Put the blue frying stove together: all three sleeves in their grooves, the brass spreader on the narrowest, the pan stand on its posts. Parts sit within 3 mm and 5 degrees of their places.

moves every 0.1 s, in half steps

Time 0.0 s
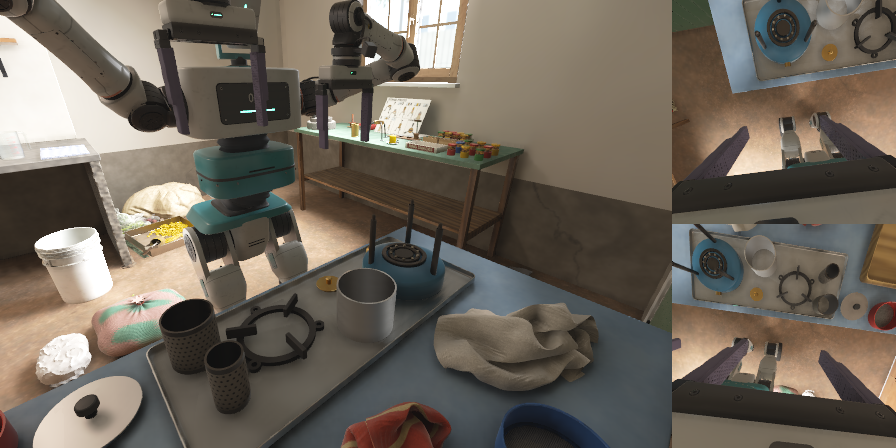C525 R454524394500600500425500434128e380470392 L507543455500600500425500434128e551495513

hold
B501500506
B504500521
B508500538
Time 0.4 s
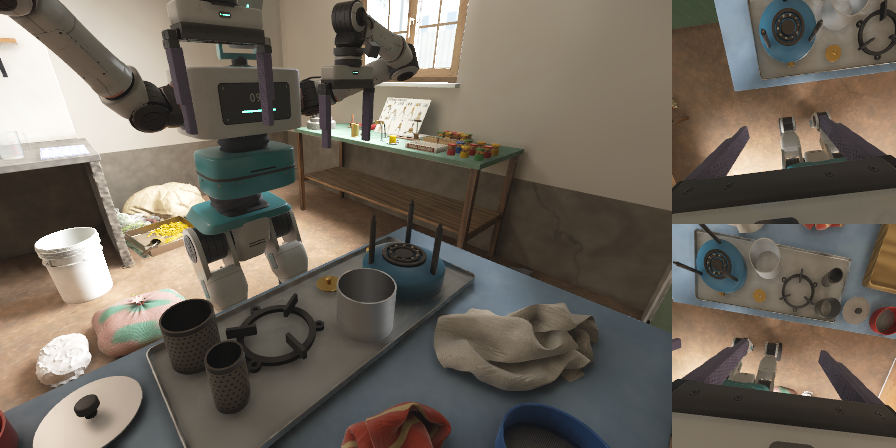C525 R459524394500600500427500431128e383470390 L509543457500600500427500431128e551495516

R504500502 B510500549
L502500502 B510501549
L500500502 B508501538
B504500520
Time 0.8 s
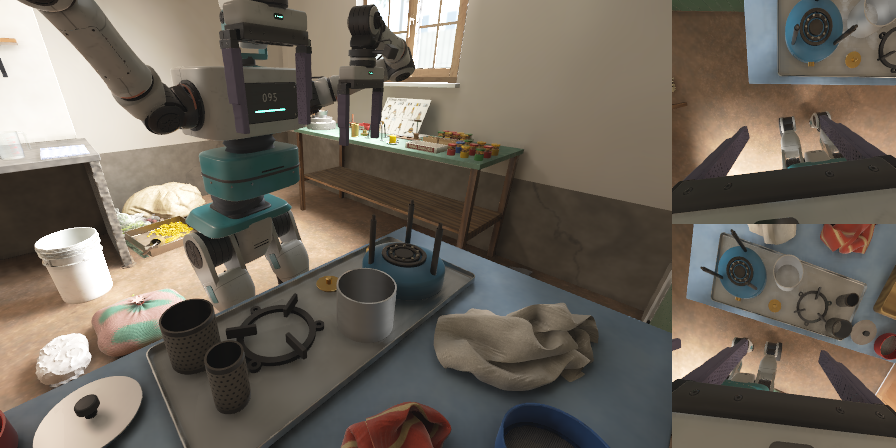C525 R476524397500600500437500422128e402470383 L518543466500600500437500422128e550495530

R498500498 L498500498
R496500496
hold
hold
